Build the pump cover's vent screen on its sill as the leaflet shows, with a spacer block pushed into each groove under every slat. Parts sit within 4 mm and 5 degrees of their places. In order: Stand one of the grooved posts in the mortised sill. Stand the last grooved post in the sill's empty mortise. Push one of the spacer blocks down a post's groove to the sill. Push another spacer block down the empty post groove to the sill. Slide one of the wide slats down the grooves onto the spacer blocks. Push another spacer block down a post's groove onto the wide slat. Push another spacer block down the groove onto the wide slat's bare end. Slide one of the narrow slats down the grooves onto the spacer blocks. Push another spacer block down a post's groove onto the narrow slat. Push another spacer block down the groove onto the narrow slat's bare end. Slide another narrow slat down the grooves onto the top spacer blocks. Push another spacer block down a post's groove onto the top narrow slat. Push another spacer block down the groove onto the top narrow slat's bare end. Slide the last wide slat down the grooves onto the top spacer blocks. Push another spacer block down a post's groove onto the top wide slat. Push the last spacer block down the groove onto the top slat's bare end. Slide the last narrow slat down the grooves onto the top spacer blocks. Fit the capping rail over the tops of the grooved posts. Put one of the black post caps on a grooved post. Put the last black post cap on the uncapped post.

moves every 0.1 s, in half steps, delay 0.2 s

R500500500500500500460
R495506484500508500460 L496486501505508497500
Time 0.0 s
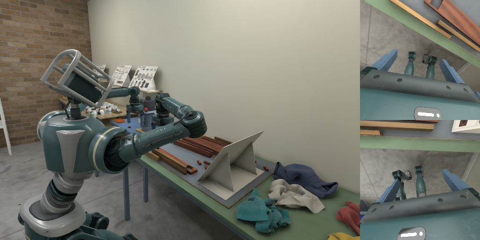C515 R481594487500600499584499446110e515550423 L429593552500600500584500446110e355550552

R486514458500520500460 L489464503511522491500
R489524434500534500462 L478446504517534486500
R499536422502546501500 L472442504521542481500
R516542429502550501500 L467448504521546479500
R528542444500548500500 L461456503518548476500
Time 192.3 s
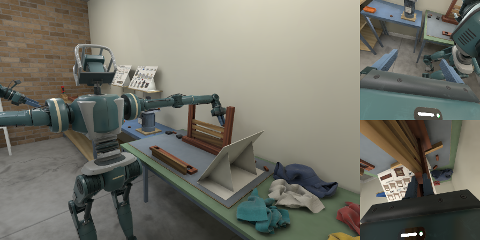C515 R582597579530579446587501549015e497556580 L281564544565551555564501423110e271563449

R498504487502476501500
R500506492500486500500
R499502496500494500500
R500500500
hold
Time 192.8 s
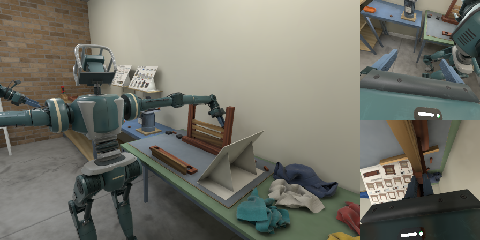C515 R582597576541579454574501567015e497552561 L281564544565551555564501423110e271563449

hold
R500504500
R500508500500500500515
hold
R500502500
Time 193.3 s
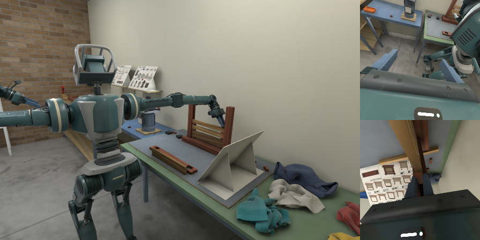C515 R582598576541579454574501568015e497552560 L281564544565551555564501423110e271563449

hold
R499498502
R490480512
R478456523
R468428528
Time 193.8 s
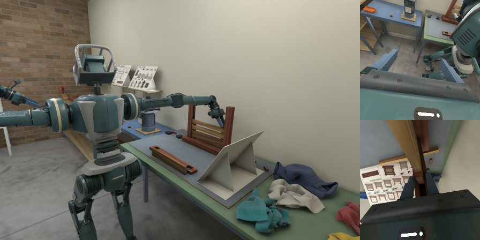C515 R582598576541579454574501568030e497552560 L281564544565551555564501423110e271563449

R464410529499502502500
R462402528
R464402529497502501493
R462402528e487454523
R460404534497502501500e483458526
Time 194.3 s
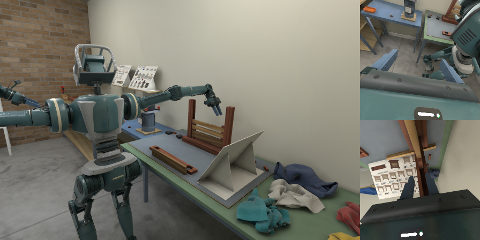C515 R573576584541579454574501567028e494540562 L281564544565551555564501423110e271563449

R458406533
R457408537499502502500
R453410542499502502500
R450416547497502501500
R444426554499502502500
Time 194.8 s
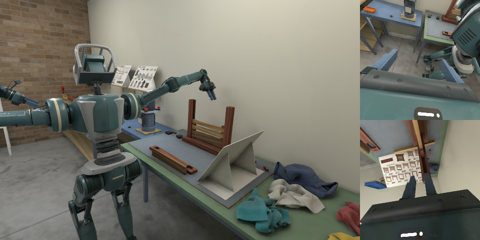C515 R562550594539579452575502566023e489528569 L281564544565551555564501423110e271563449

R439436563503502503500
R434456572511502512500
R428476582521502521500e463482570
R427502586531502528500e462482561
R427518586539502535500e469488545
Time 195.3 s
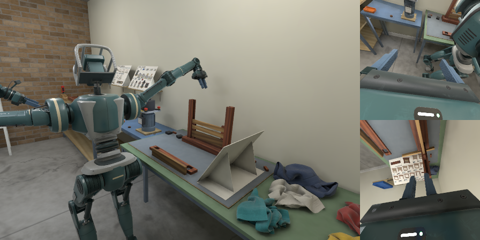C515 R547533609535582454576503565023e481519584 L281564544565551555564501423110e271563449

R432528584543502538500e485496529
R436532583543502538500e500504508
R438536585544500539500e514510490
R438536585544500539500
R437536587543502538500
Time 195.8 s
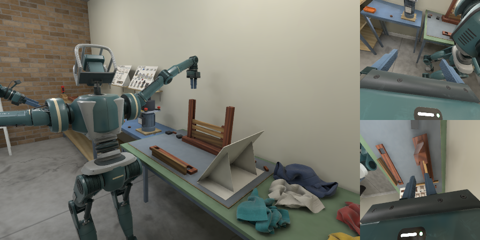C515 R526539634503599490575504566023e475517594 L281564544565551555564501423110e271563449

R438538592541502536500
R439542594533500529500
R442544591521500519500
R448552586512500510500
R454562582
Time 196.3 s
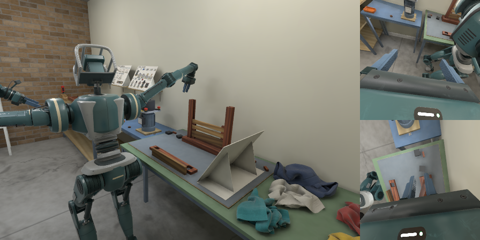C515 R510550659474594523574504567023e481521590 L281564544565551555564501423110e271563449

R462576568
R466588554503500499500
R475598538
R482604526503498499500
R486606517
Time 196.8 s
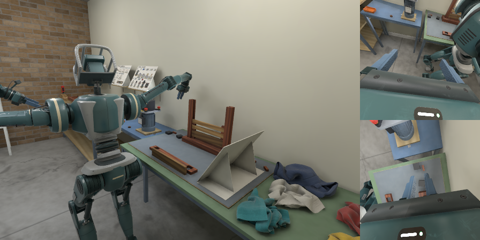C515 R499570677472592526573503568023e482527596 L281564544565551555564501423110e271563449

R491608510
R493608502503498499500
R494610498e517536499
R497610495503498499500e516540503
R500610494e513540506
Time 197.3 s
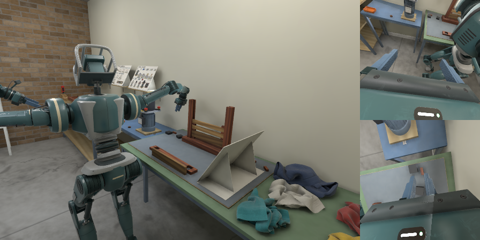C515 R497599680472592527572502569023e486535596 L281564544565551555564501423110e271563449

R501608490501498498500e510538509
R500608487501498498500e507538513
R495600494e502540520
R492590504
R491572510501500498500
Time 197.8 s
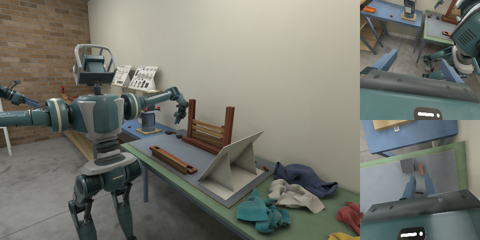C515 R496629678472592528571500571023e489546598 L281564544565551555564501423110e271563449

R491552510
R496526505
R499508502
hold
hold
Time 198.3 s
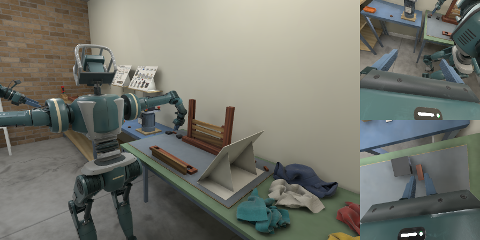C515 R495644680472592528571500571023e488554604 L281564544565551555564501423110e271563449

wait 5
R501502498
hold
R500500500
hold
hold
R497516503
R494532505500502500500
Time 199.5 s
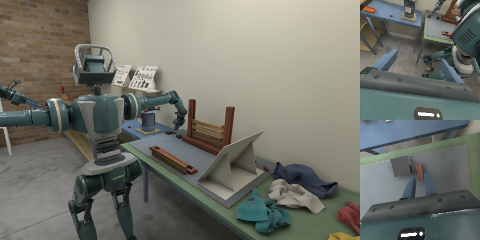C515 R495644680472592528571500571023e488554604 L281564544565551555564501423110e271563449

R494536506
R496528507
R496516505
hold
hold
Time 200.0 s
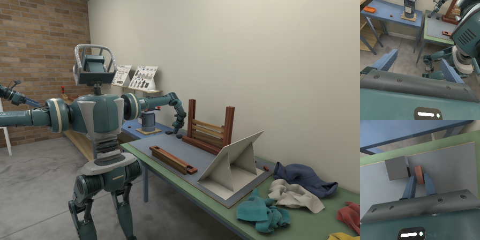C515 R493651681472592528571500570023e487558608 L281564544565551555564501423110e271563449

R501500498500500500477
hold
hold
hold
hold
hold
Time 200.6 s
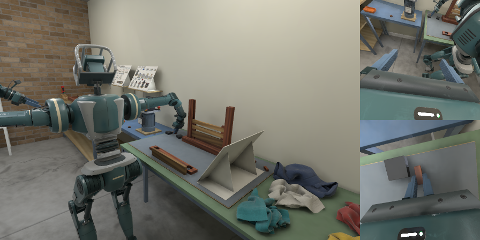C515 R494651681472592528571500570015e487558608 L281564544565551555564501423110e271563449

R498474499
R496446499
R487420496
R473408492499502502500e511448459
R468400490
R469396490501500503500
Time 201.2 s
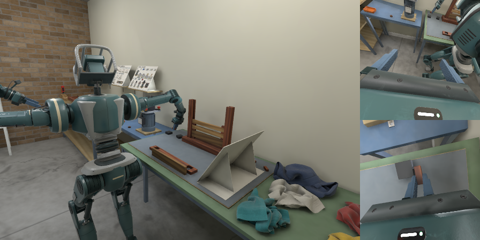C515 R491638680473592529572499570015e488552604 L281564544565551555564501423110e271563449

R469394490501500503500
R471394491
R475394492499502502500e492452466
R478394491
R484392491
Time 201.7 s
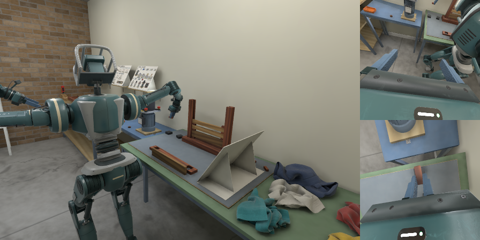C515 R483609678473592529573499569015e487535593 L281564544565551555564501423110e271563449

R492392493
R506392495
R520394496
R528396496
R530396499
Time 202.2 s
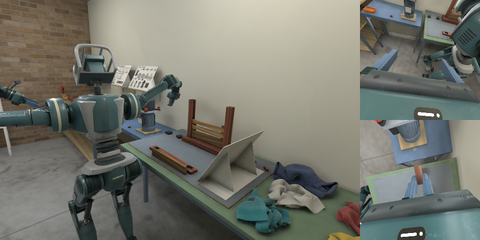C515 R481580676473592529573500568015e484524587 L281564544565551555564501423110e271563449

R530400499
R529410501
R529432501
R525458501
R515482500
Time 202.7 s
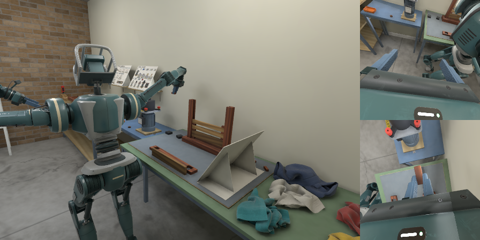C515 R489553675472591529573500568015e479519590 L281564544565551555564501423110e271563449

hold
hold
B499500500
R502500501 B493500500
B483500500
B470500500
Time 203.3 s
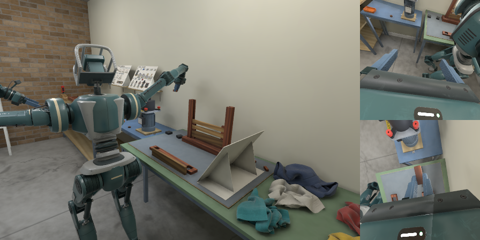C515 R492550675472592529573500568015e478519593 L281564544565551555564501423110e271563449

B459500499
B450500499
B442500499
B437500500
B436500500
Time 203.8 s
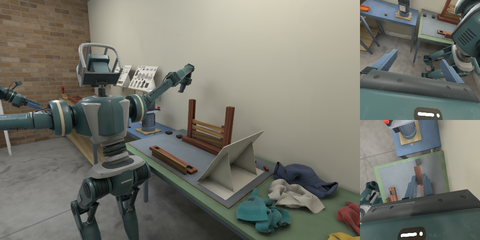C515 R506550660472592529573500568015e489519580 L295564529566551555564501423110e282563436

B436500499
B438500499
B444500499
B452500500
B461500500
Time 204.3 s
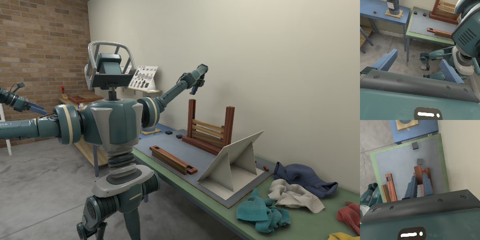C515 R530550634472591530573500568015e513519555 L318564504566551555564501423110e305563411

B472500500
B484500499
hold
hold
hold
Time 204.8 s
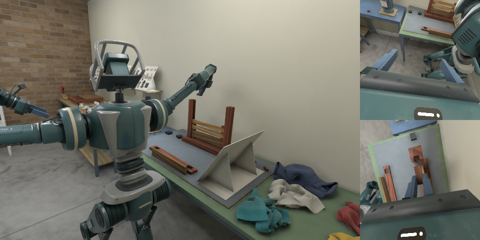C515 R541550622472591530574500568015e526519541 L329564492566551555564501423110e318563397

hold
hold
hold
hold
R510524488
R518552476
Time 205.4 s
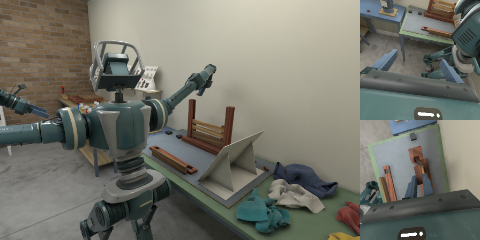C515 R540550623473591530574500568015e526519541 L329564493566551555564501423110e318563398

R517576478497500501500
R509590486
R493592502499498497500
R483582514
R485564514
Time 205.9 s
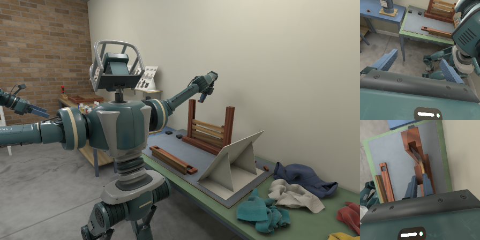C515 R543565619472592528573502568015e531523534 L329564492566551555564501423110e318563397

R491546510501500498500
R496524505
hold
hold
hold
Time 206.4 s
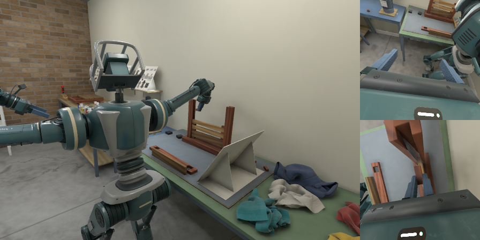C515 R541580621473592529573500569015e533526534 L329564492566551555564501423110e318563397

hold
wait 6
R494520505500510500500
R489540507500520500500
R487550508502524501500
R487552508502524501500
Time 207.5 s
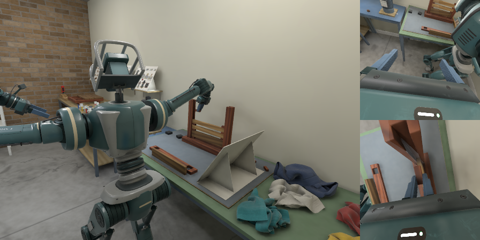C515 R540583622475592530576500565015e533526534 L329564492566551555564501423110e318563397

R487550508500524500500e499500502
R489546509500520500500
R488532511500512500500
R486520512
R487510508
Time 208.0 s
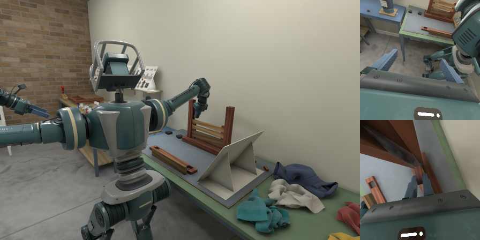C515 R537595624481592535587499549015e533526534 L329564492566551555564501423110e318563397

R491506501
R494502498500496500500
R496500499500490500500
R498502506500480500500
R500502513500470500500
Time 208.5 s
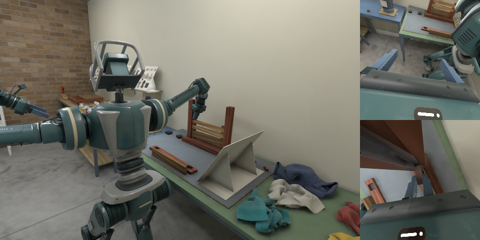C515 R534598626482592535588499548015e532526536 L329564492566551555564501423110e318563397

R500504515500470500500
R500506515500474500500
R499504510
R499500504500496500500
hold
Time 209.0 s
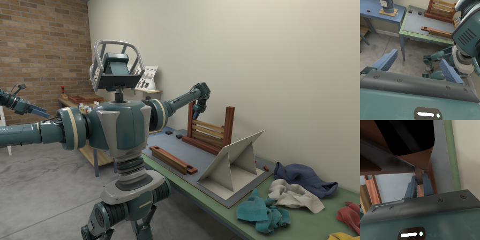C515 R534599629473592529573500568015e534532541 L329564492566551555564501423110e318563397

R500500500
hold
R500504500
R500508500500500500515
hold
hold
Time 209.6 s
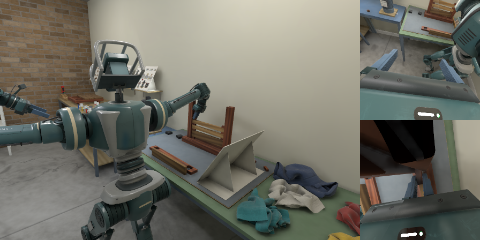C515 R534600629473592529573500568015e534533542 L329564492566551555564501423110e318563397

hold
R503496499
R509476492
R512456481500498500500
R508452454500484500500
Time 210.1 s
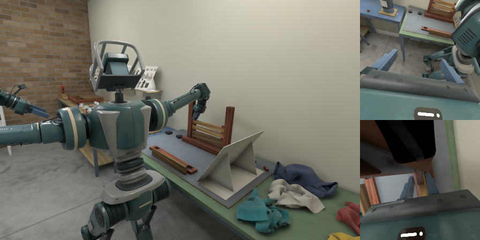C515 R534600629473592529573500568030e534533542 L329564492566551555564501423110e318563397

R496464432500468500500
R476490421500456500500e515498444
R457514424500448500500e515508450
R446528433498446499500e513512466
R444534443498446499500
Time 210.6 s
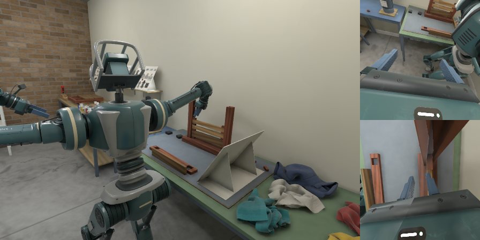C515 R534591615468592523557499582030e536530531 L329564492566551555564501423110e318563397

R445536449500446500500
R445536454500446500500
R446536458498446499500
R447538461498446499500
R451538464500446500500
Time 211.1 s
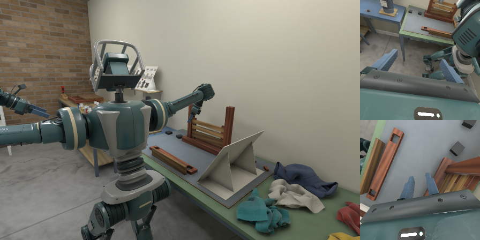C515 R519600600461592504510500599030e539533525 L329564492566551555564501423110e318563397

R451538464500446500500
R452538466501446498500e503520524
R453538469501446498500
R453538471500446500500
R455540471500446500500
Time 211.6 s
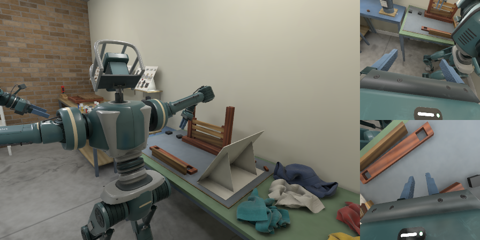C515 R505611590465592484460501592030e539537530 L329564492566551555564501423110e318563397

R454540473500446500500
R455540476501448498500
R457542476501448498500
R457542478500446500500e491532548
R458540479500448500500
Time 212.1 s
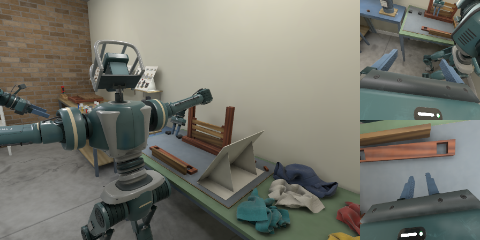C515 R493621583478592469420502560030e538541540 L329564492566551555564501423110e318563398

R462538480500454500500
R470530482502464501500
R479520487502476501500
R489510495500488500500
R496504499
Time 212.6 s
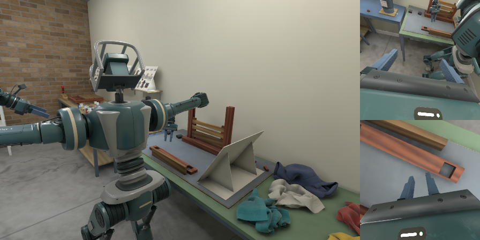C515 R483632577494592462402502520030e535549552 L329564493566551555564501423110e318563398

hold
hold
R500498500 L500498500
R500488500e503490499 L500488500e500486500
R500476500e501476498 L500476500e500472500
R500464500e501466498 L500464500e500468500
